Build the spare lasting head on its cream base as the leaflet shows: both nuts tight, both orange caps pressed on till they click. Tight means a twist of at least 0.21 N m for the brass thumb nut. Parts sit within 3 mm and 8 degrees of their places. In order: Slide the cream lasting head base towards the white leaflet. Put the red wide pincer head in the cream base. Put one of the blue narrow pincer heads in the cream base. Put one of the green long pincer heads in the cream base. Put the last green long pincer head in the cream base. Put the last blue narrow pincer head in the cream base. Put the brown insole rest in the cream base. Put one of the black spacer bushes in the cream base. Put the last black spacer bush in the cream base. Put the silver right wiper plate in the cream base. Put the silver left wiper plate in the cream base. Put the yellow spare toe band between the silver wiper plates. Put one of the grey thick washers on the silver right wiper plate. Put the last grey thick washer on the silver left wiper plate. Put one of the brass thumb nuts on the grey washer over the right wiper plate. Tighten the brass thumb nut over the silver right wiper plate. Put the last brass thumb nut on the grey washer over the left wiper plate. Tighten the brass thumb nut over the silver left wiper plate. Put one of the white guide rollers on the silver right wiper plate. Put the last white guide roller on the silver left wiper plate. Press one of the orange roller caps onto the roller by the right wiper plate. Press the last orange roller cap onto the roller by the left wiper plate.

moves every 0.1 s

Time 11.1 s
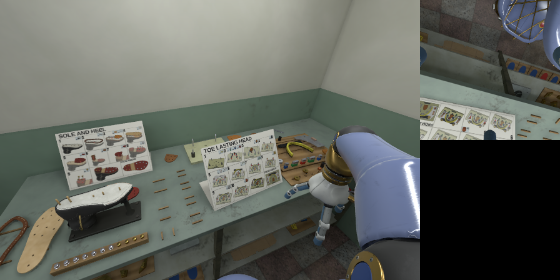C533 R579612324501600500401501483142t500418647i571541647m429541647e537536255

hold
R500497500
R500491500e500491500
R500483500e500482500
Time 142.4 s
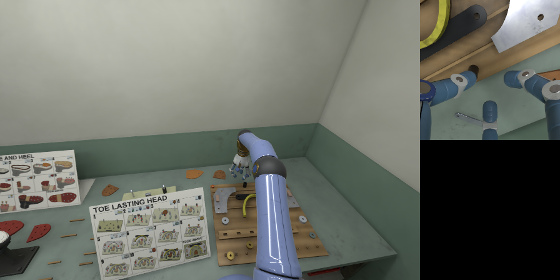C533 R547673421500600500438500579036t500474647i523513647m477513647e547590342

R526526505500495500500
R516527503501497500500
R508522501
R503512500
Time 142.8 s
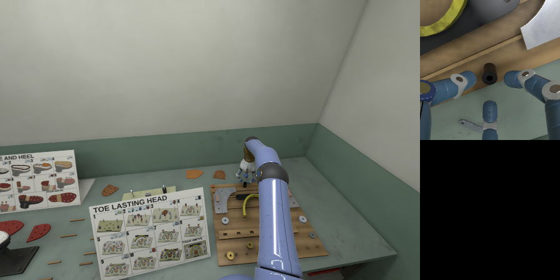C533 R555683422500600500434500576036t500474647i523513647m477513647e550598344

hold
R500500500
hold
R500500500
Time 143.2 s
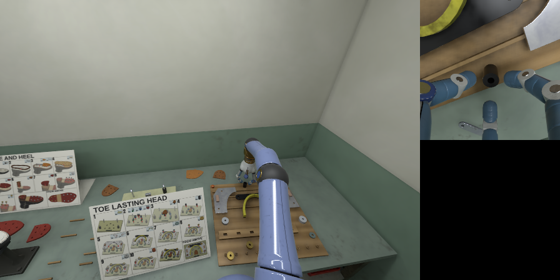C533 R555684422500600500435500576036t500474647i523513647m477513647e550599344

hold
R500505501
R499514502
R499520502
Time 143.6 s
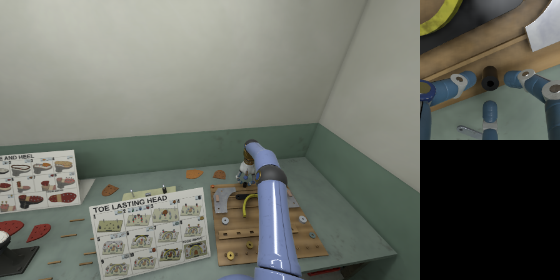C533 R555688423500600500435500576036t500474647i523513647m477513647e550601345

R500520501
R500514500
R500507500
R500502500
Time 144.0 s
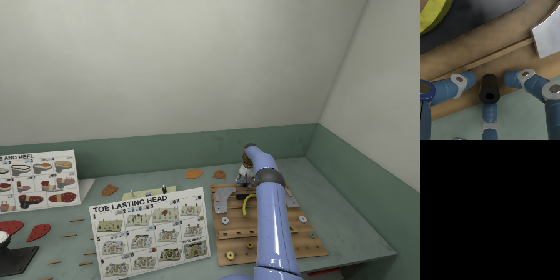C533 R555693423500600500435500576036t500474647i523513647m477513647e550605345

hold
Rt500506500i495497500m505497500
Rt500511500i490494500m510494500
Rt500503499i496498499m504498499
Rt500507497i491495496m510494496
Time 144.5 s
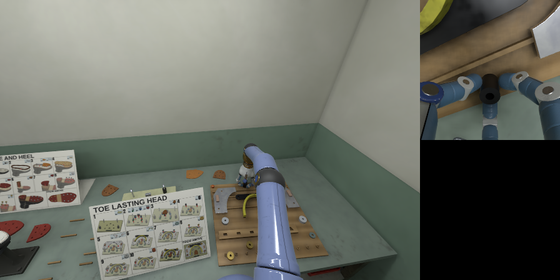C533 R555693423500600500435500576021t500481647i516509647m484509647e550605345

Rt500504500i497498500m504498500
Rt500504500i496498499m504498499
Rt500507497i491495495m509495495
Rt500512493i484491490m515491490
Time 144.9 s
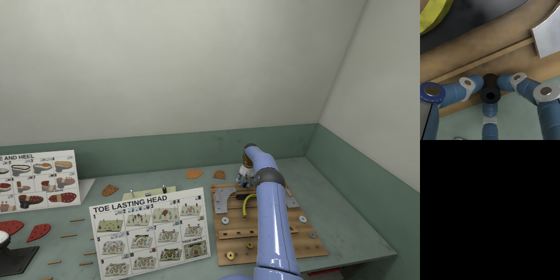C533 R555693423500600500435500576017t500483646i515509646m486508646e550605346

Rt500511494i485491491
Rm514493492
hold
hold
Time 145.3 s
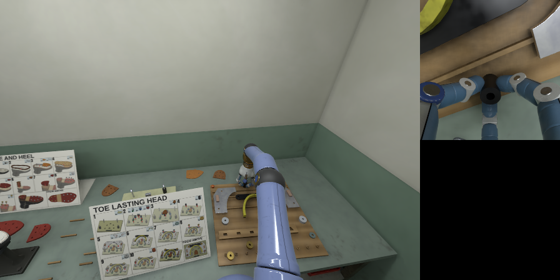C533 R555693423500600500435500576015t500484645i514508645m487507645e550605345

hold
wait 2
R501499499
hold
hold
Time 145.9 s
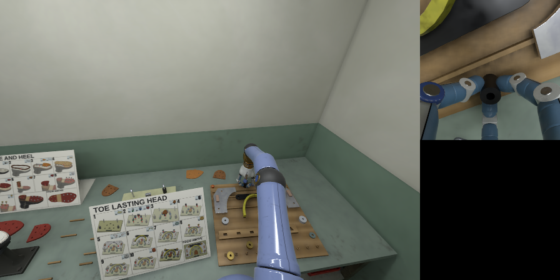C533 R555693423500600500435500576015t500484645i514508645m487507645e550605345

hold
R500494500
R500487500m514494493
R500480500
R500478500
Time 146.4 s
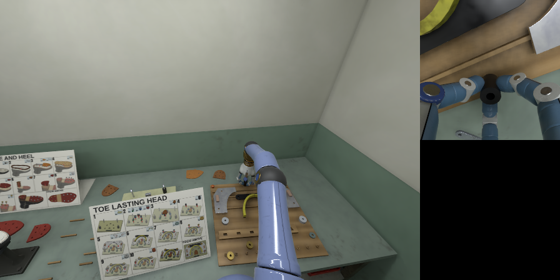C533 R555690423500600500435500576016t500484645i514508645m487507645e550602345

R500480500
R500485499
R500491499499499500500
hold
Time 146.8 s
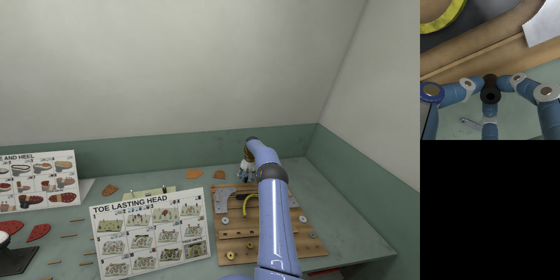C533 R555682423500600500435500576016t500484645i514508645m487507645e550599344

R499500500
hold
R500499500
Rm514495493 B500503500
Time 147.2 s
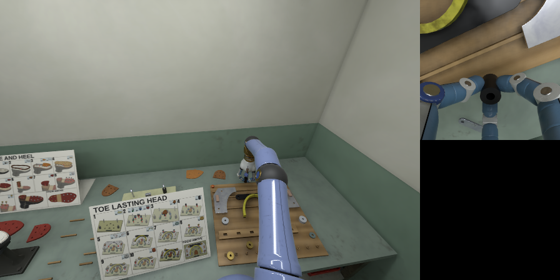C533 R555682423500600500434500575016t500484645i514508645m487507645e550599344

B500509500
B500517500
B500524500
B500531500
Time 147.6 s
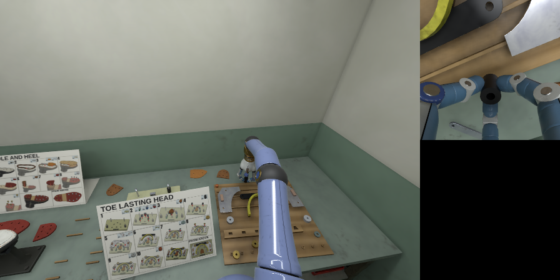C533 R555682423500600500434500575016t500484645i514508645m487508645e551599344

B500537500
B499543500
B499548500
B500553500
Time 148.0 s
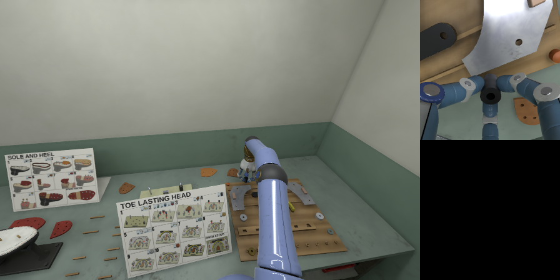C533 R555682423500600500434500575016t500484645i514508645m487508645e552599345

B500556500
B499559500
B499560500
B500561500
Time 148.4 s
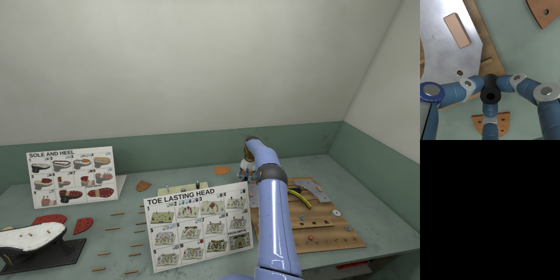C533 R555682423500600500434500575016t500484645i514508645m487508645e553599345

B500562500
B500560501
B499558501
B499556500
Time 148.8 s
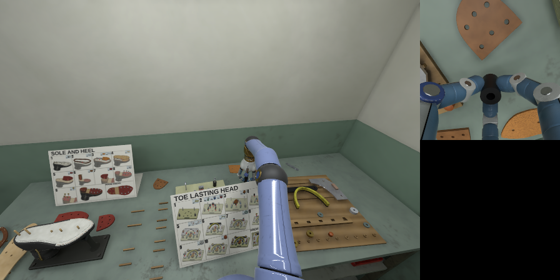C533 R555682423500600500434500575016t500484645i514508645m487508645e550599344

B500552500
B500548500
B500543500
B499537500
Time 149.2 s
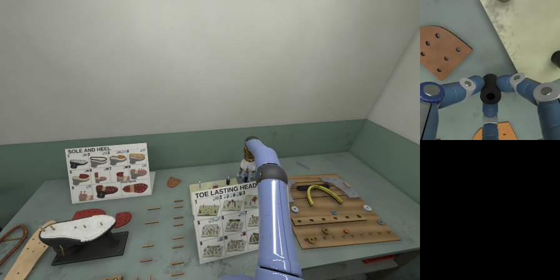C533 R555682423500600500434500575016t500484645i514508645m487508645e550599344

B500530500
B500524500
B500517500
B500509500
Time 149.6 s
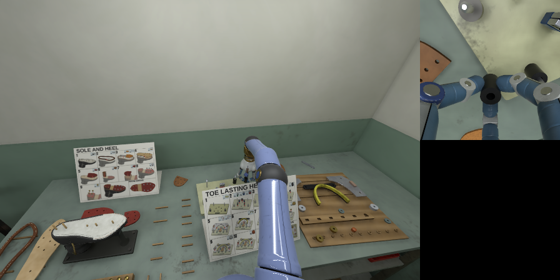C533 R555682423500600500434500575016t500484645i514508645m487508645e551599344

hold
hold
hold
hold
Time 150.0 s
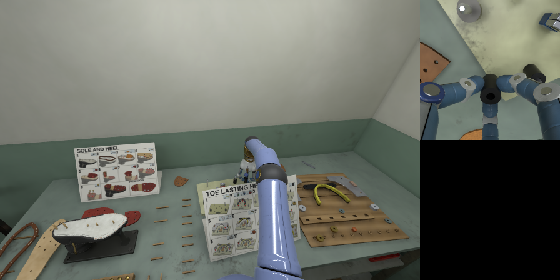C533 R555682423500600500434500575016t500484645i514508645m487508645e550599344

hold
hold
R497490500500501500500
R492481499500502500500
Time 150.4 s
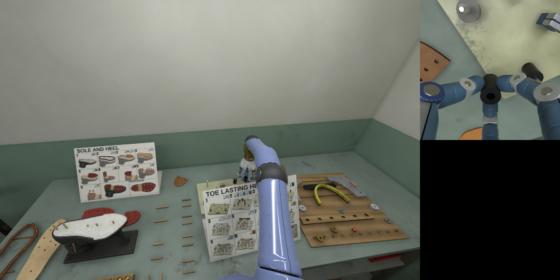C533 R554679423500600500435500576016t500484645i514508645m487508645e550598344

R478475499500506500500i484492492m515496493
R464476499500509500500
R454482498500512500500
R450488497500514500500
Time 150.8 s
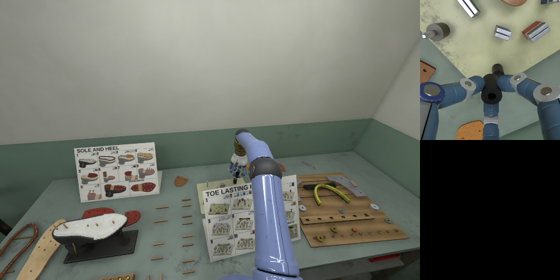C533 R539671422500600500446500584016t500485645i514509646m488509645e543591343

R447494497500514500500
R447498498499514500500
R449499498500514500500
R451500498500513500500
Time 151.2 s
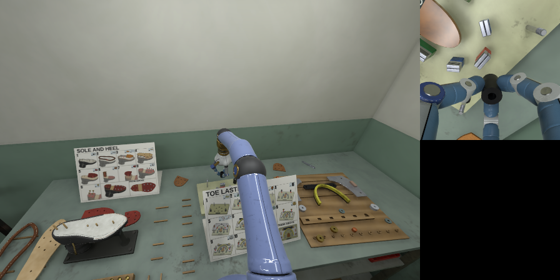C533 R520670421500600500462500593016t500485645i515509646m488509645e531590343

R454501498500512501500i483492490m514494492
R457503499500512501500
R466504499500509500500
R476504499500506500500
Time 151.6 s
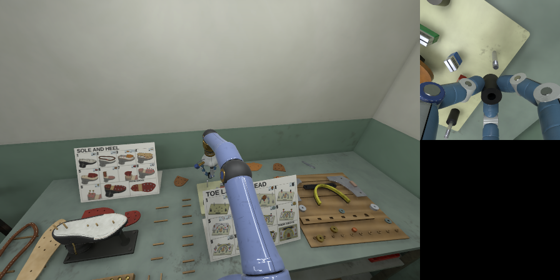C533 R501671421500600500478500598016t500485645i514509646m487509645e522594343

R488503499
hold
hold
hold
R500500499501500501500
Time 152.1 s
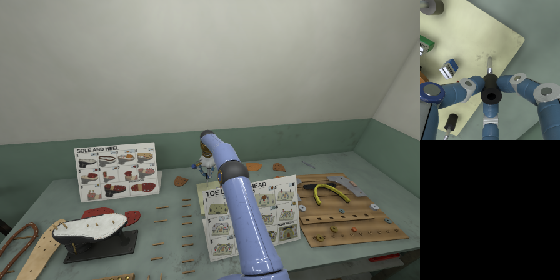C533 R499672421500600500480500598016t500485645i514509646m487509645e520595343

R499502497502500502500
R499503496502500502500
R500504498
R501504500501500501500
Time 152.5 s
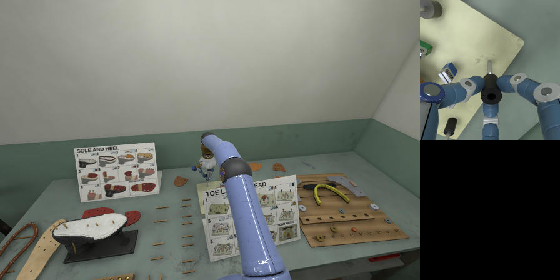C533 R499673420498600502480498598016t500485645i514509646m487509645e521591342

R501505500
R500505499
R500505500t501509496m514494493
R500505500
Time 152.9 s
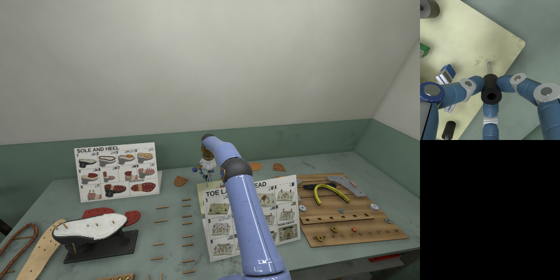C533 R499676420497600503480497598016t500485645i514509645m487508645e521592342

R500504500
R500504500
R500505500
R500505500
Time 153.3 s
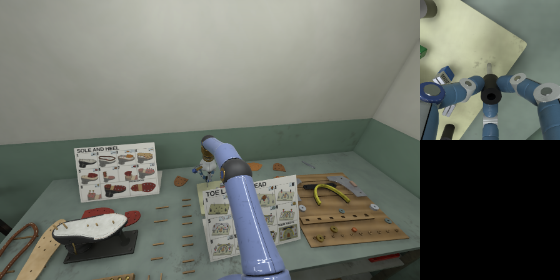C533 R499678420497600503480497598016t500485645i514509645m487508646e521593343

R500504500
R500503500
hold
hold
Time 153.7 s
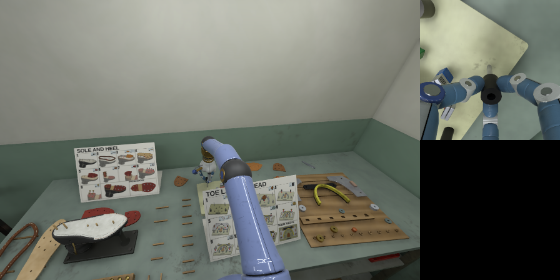C533 R499679420497600503480497598016t500485645i514509645m487508646e521593343

hold
hold
hold
R500500499
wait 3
R499506500
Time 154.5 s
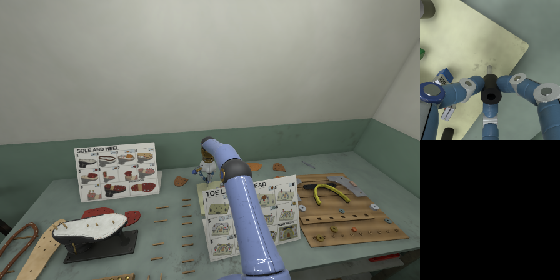C533 R499680420497600503480497598016t500485645i514509645m487508646e521593343

R499513500
R500519500
R501520500
R500518500
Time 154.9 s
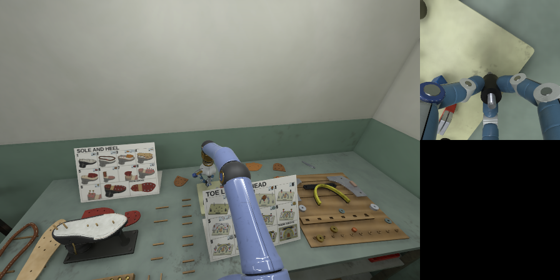C533 R499685420497600502480497598016t500485645i514509645m487508646e521597344

R500514500
R500508500
Rt501508496i483491490m514495493
hold
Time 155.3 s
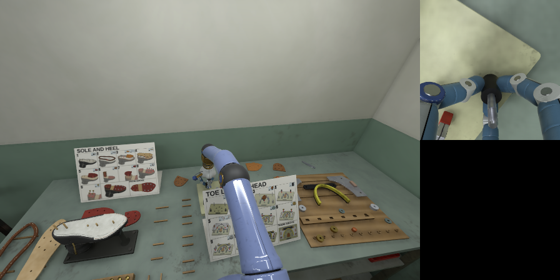C533 R499690420497600503480497598016t500485645i514509645m487508646e521599345

hold
Rt500504498i491495496m507498497
Rt500501500i499500500m501500500
Rt500499500i501501500m499500500
Rt500498500i501501500m499501500
Rt500498500i501501500m498501500
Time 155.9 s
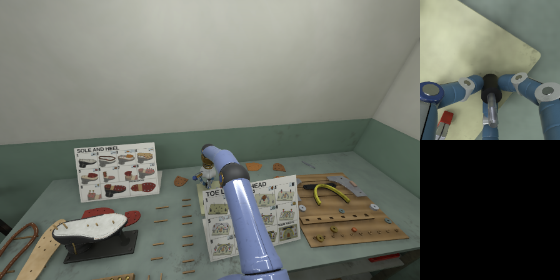C533 R499690420497600503480497598019t500483646i516510646m486509646e521599345

Rt500497500i502501500m498502500
Rt500496500i503502500m497502500
Rm496502500
Rt500497500i503501500
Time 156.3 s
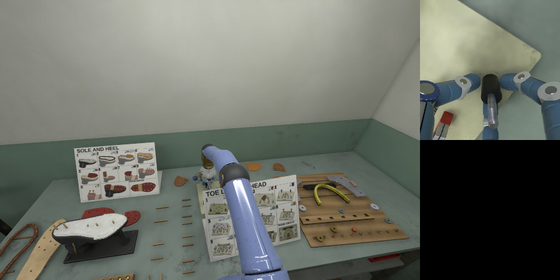C533 R499690420497600503480497598026t500479646i518511646m483511646e521599344

Rm497501500
R500496500t500498501
R500489500m498501501
R500481500
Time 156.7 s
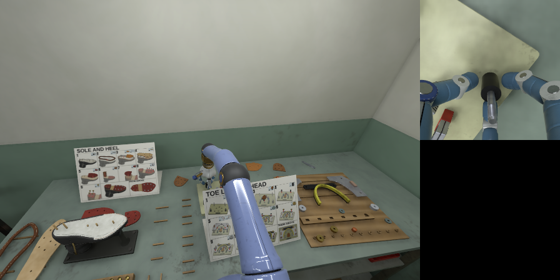C533 R499689420497600503480497598031t500477646i520512646m480512646e521598344

R500474500i501500500
R500468500
R500463499
R500465499
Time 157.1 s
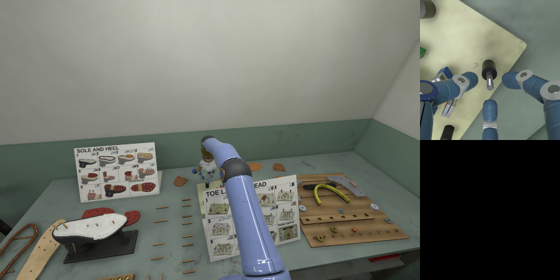C533 R499676420497600503480496598032t500476647i521512646m479512647e521591342

R500474500
R500485501
R500493500
hold
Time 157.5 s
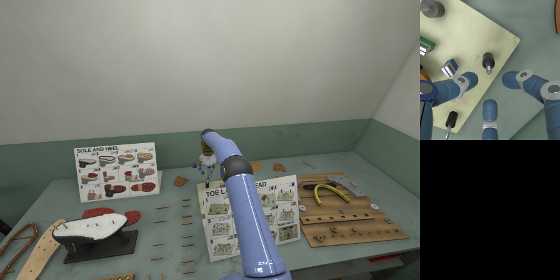C533 R499669420497600503480497598032t500476647i521512646m479512647e521589341

hold
hold
B500499500
B500494500
B500487500
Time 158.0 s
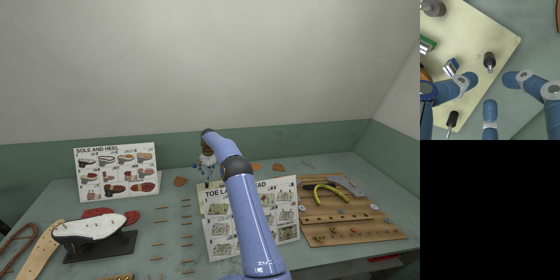C533 R499668420497600503480497598032t500476647i521512646m479512647e522589341

B500479500
B500472500
B501465500
B501459500
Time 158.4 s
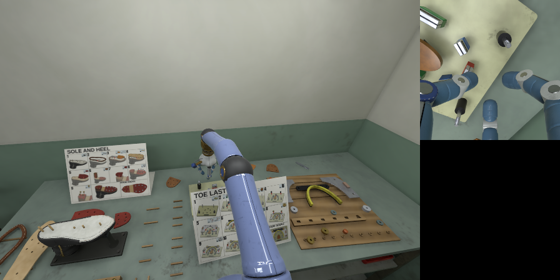C533 R499668420497600503480497598032t500476647i521512646m479512647e522589341

B501454499
B500448500
B500444500
B501439500
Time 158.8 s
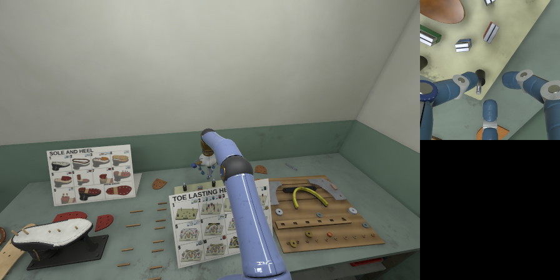C533 R499668420497600503480497598032t500476647i521512646m479512647e518589341

B501437499
B501436499
B501434500
B501434500
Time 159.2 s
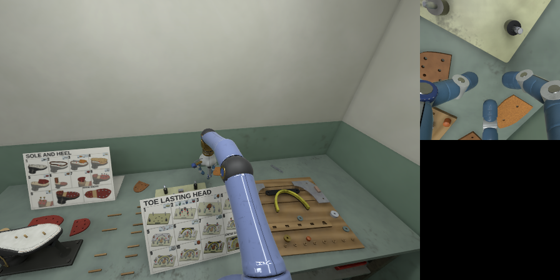C533 R499668420497600503480497598032t500476647i521512646m479512647e518589341

B501434500
B501435499
B500439499
B500441500
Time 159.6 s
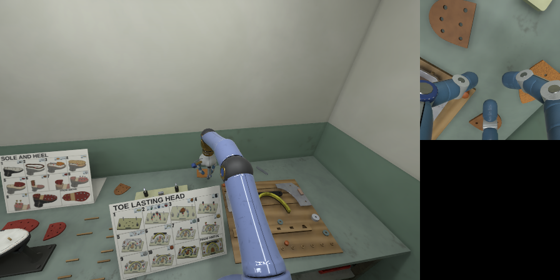C533 R499669420497600503480497598032t500476647i521512646m479512647e518589341

B501446500
B501450500
B501456500
B500460500
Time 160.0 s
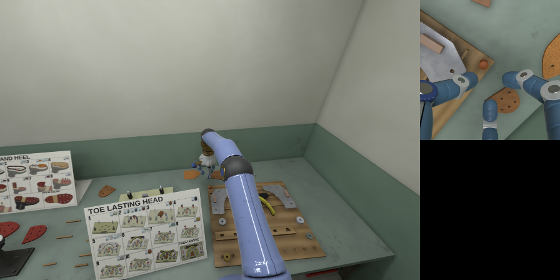C533 R499669420497600503480497598032t500476647i521512646m479512647e521589341

B500468499
B500474500
B501482500
B500488500
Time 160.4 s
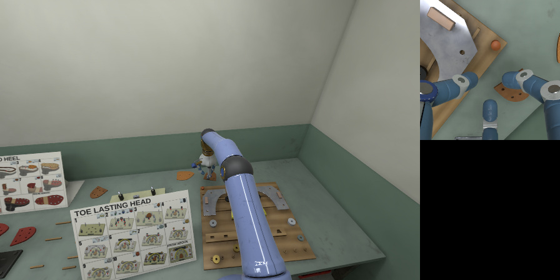C533 R499668420497600503480497598032t500476647i521512646m479512647e521589341

B501495500
B507496500
B516493500
B523489500
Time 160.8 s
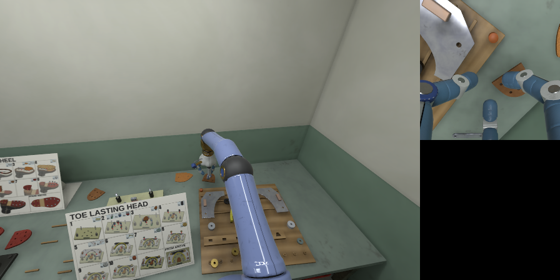C533 R499668420497600503480497598032t500476647i521512646m479512647e521589340

B523489500
B517492500
hold
hold
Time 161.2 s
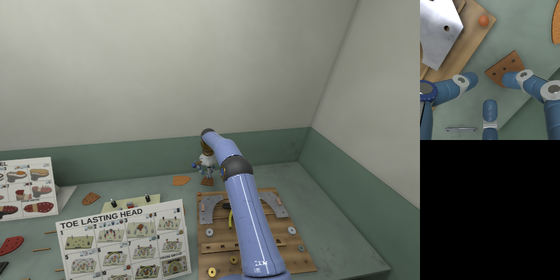C533 R499669419497600502480497598032t500476647i521512646m479512647e521589341

hold
hold
R502500500500501500500t500499500
R510499497499505500500t500494500i505503501m495503500
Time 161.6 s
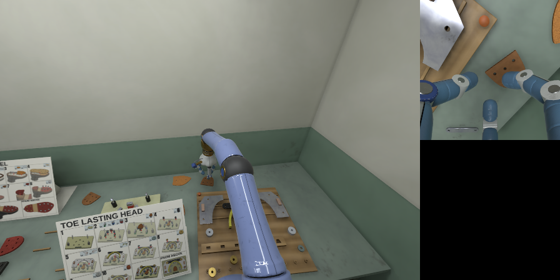C533 R499668419497600503481497598033t500476647i521512646m479512647e521588341

R520499495498509500500t500488500i510506501m490506500
R534500493497515499500t500484500i514508500m486508500
R544500491497521499500t500484500i514508500m486508500
R551499489496524500500t500490500
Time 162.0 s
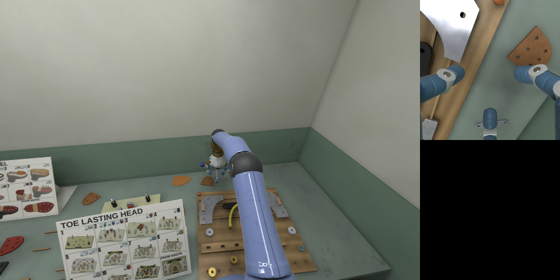C533 R511669417498600500501500600062t500460647i533519647m467520647e527584340

R553499488495525500500
R553500488495524500500
R552500488495524501500
R553499488495525501500
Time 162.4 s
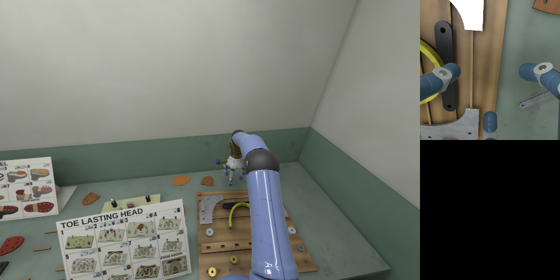C533 R536668411495600494539508592073t500455647i538522647m462522647e537580338

R553499488496525501500
R553500488496524502500
R553500488496524502500
R553500488496524503500
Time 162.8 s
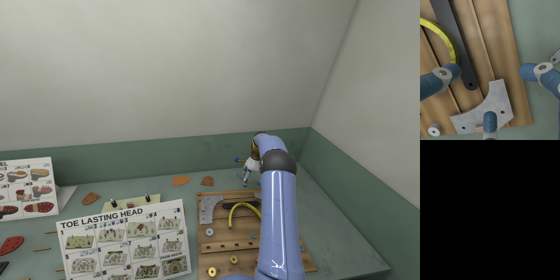C533 R558668406490599491569514572073t500455647i538522647m462522647e548579336

R552500488497524503500
R552501488497524503500
R551502488497524503500
R549505489498523503500
